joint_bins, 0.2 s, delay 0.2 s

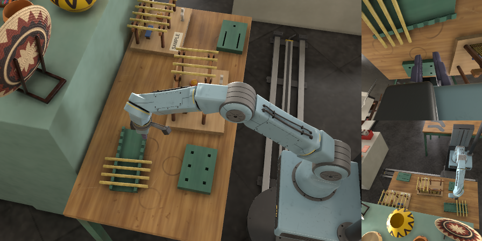R joints 3 53 4 63 -25 76 -26, 713 -16 160, 0 0 -100, 9 -100 0, 21. Torso joints 509. Base. Camera 453 585 1294, 11 -52 -85, -98 -19 0

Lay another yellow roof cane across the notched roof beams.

123 142 128 120 130 121 136 74 128 128 128 128
